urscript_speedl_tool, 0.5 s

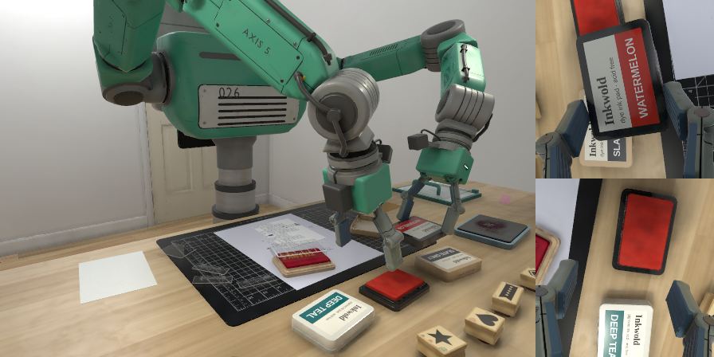R 144 216 460, 24 95 18, 57 1 -82, 77. L 273 212 563, -36 88 -31, -62 2 79, 66. Base. Camera 1042, 0 23 97, 100 0 0

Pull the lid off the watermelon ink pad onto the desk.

speedl(in_tool([-0.020, -0.090, -0.007, -0.05, -0.21, 0.23]), a=5) # right
rq_move(86) # right
speedl(in_tool([-0.176, 0.090, -0.089, 0.05, 0.00, 0.04]), a=5) # left
rq_move(143) # left
set_base([0.000, 0.000, 0.000])
